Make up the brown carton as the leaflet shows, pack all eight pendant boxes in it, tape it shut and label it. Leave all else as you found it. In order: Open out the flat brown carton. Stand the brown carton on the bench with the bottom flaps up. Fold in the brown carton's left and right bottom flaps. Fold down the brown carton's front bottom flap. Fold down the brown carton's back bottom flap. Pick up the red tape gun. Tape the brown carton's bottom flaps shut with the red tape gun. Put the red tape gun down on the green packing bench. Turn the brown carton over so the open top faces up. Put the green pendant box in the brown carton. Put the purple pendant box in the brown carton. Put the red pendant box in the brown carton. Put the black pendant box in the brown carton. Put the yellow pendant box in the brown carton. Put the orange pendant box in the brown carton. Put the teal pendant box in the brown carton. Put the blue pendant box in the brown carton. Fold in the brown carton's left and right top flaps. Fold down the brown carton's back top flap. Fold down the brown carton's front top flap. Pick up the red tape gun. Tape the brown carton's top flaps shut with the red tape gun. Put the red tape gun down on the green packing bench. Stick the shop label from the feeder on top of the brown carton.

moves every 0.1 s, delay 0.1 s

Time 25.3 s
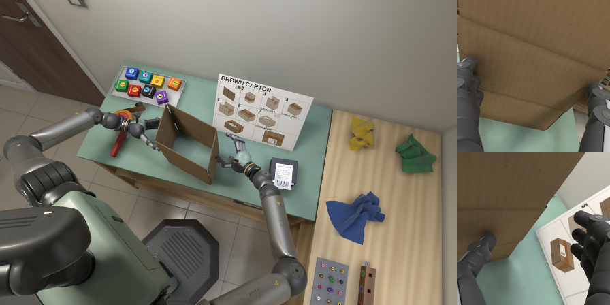C570 R495763353438533571552450569095t500443645i523556647m500556647r477556647e542704230 L424772370596521479485472405126t500576644i523426647m500426647r477426647e324708331

R498499497501505501500 L504499499500514500500i500501500
R498499498500504501500t500499500e500501497 L506499498500514500500
L506499497501510500500
R496499500 Lt500501500i500503501
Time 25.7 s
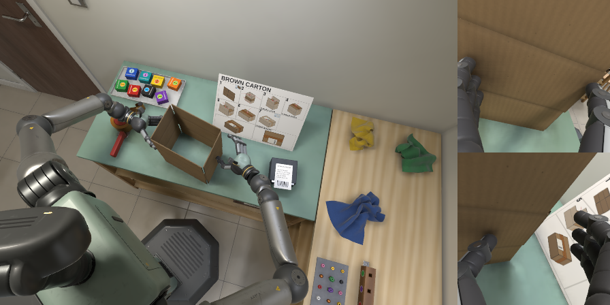C570 R496764351444534575557450565094t500444645i523556647m500556647r477556647e543705226 L425772371588521456463472412126t500576644i523424646m500426647r477426647e335702346

R495498500501501501500 Li500504501
Rt500498501 L504499494500501500500t500500501i500504502
Li500504502
Lt500499501
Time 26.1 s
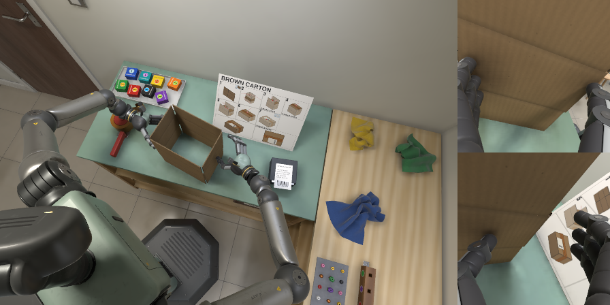C570 R496764351444534576558450565095t500443645i523556647m500556647r477556647e543705226 L425772372586521454460472413126t500577644i523425646m500426647r477426647e337701349

Rt500498500i500501500m500501500r500501500 Li500504501
R499499499t500494500i500504500m500504500r500504500 L502500496t500495500i500505500m500504500r500504500
R504499496t500489500i500507500m500507500r500508500 L497500498t500491500i500508500m500507500r500507500
R512500493501501500500t500485499i500510500m500510500r500510500 L490499502t500488500i500510500m500510500r500510500
